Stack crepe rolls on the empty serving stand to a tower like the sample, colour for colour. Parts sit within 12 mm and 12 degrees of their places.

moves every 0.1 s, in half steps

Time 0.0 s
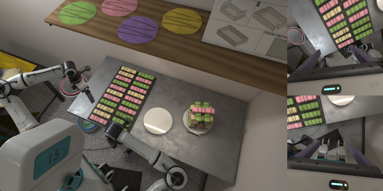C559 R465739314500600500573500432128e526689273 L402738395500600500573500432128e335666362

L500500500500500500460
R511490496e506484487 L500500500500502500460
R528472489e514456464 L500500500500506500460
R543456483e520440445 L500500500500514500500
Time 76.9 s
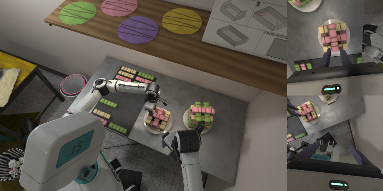C559 R528693289500600500560500420128e529653219 L507760375501600500460501409037e433708393

L403496537499502503500
L402500538
L401504541
L401510541
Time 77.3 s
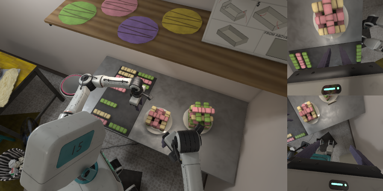C559 R527693289500600500560500420128e529653219 L483759385500600500459501409037e411709400

L404516539
L406522538
L408528537
L408532537
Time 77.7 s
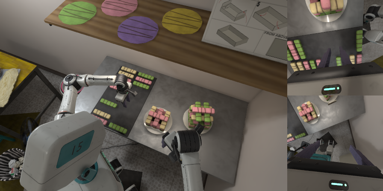C559 R527693289500600500560500420128e529653219 L462764393500600500459500409037e388710400

L408534537
L409534539500502500500
L412532537
L416530535
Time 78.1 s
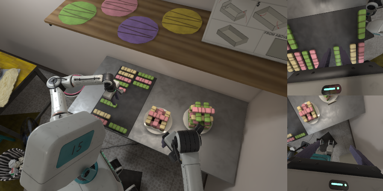C559 R527693289500600500560500420128e529653219 L442771402500600500458500409037e367707395

L427528530
L440526525
L459522518
L474518511
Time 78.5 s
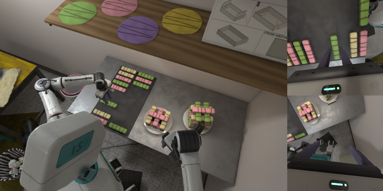C559 R527693289500600500560500420128e529653219 L428777407500600500458500409037e356703389

L487518506
L497518502
L500512500
hold
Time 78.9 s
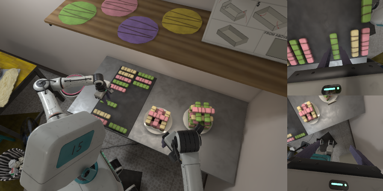C559 R528693289500600500560500420128e529653219 L427780408500600500458500409037e355703388

hold
hold
L500518500
L500536500
L500538500
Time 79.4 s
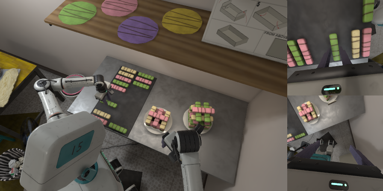C559 R527693289500600500560500420128e529653219 L427784408500600500458500409037e355704388

L500530500500500500495
L500522500
L500516500
L500508500
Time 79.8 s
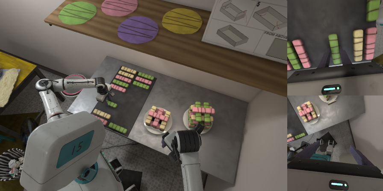C559 R527693289500600500560500420128e529653219 L427789408500600500458500409037e356705389

hold
hold
hold
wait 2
L498476501
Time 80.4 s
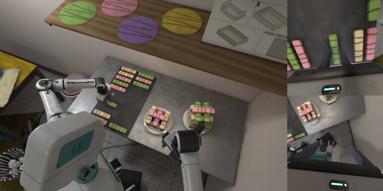C559 R528693289500600500560500420128e529653219 L427790408500600500458500409032e356705389

L504450500
L531436493
L560438483
L583448478
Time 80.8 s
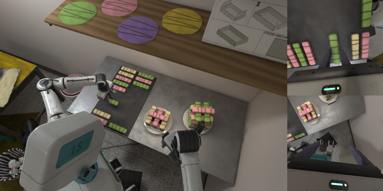C559 R527693289500600500560500420128e529653219 L433778406500600500458500409032e360705391

L592456475e584520538
L597460474
L598464473
L598466473
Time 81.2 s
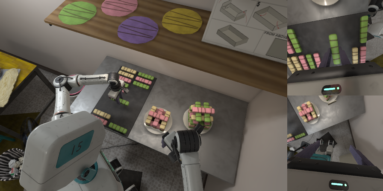C559 R527693289500600500560500420128e529653219 L454769400500600500458500409032e380710399

L598466473500498500500
L598468473
L601474474
L601482474
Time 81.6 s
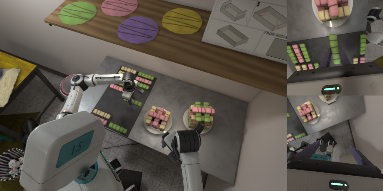C559 R527693289500600500560500420128e529653219 L476762394499600500459499409032e404711401

L603490473e600490484
L603496473
L603500473
L601504474
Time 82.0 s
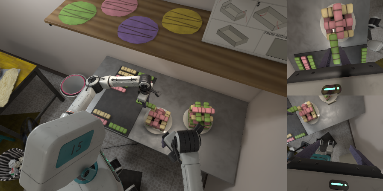C559 R527693289500600500560500420128e529653219 L496760389499600500459499409032e427709395

L595502475
L581504479
L567506483
L549508489
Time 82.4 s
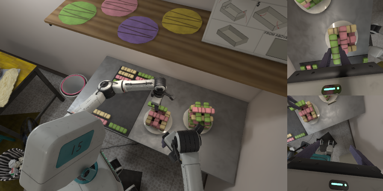C559 R528693289500600500560500420128e529653219 L517761383499600500459499409032e444708386

L531510493
L515514498
L504516500
L500512500
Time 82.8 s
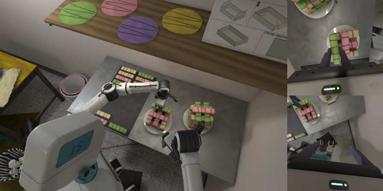C559 R527693289500600500560500420128e529653219 L522764382499600500459500409032e448708383

hold
hold
hold
L500516500
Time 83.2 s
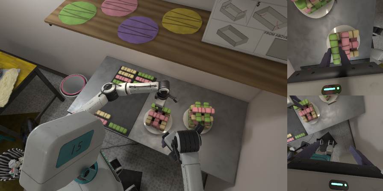C559 R528693289500600500560500420128e529653219 L522765382500600500459500409032e448709383

L501532502
L501530502
L500516500500498500504
hold
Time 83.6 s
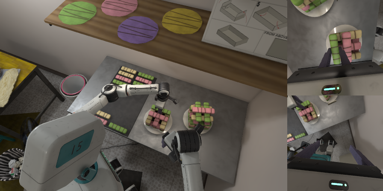C559 R528693289500600500560500420128e529653219 L522771383500600500460500408032e447712383

hold
hold
hold
hold
L500496500
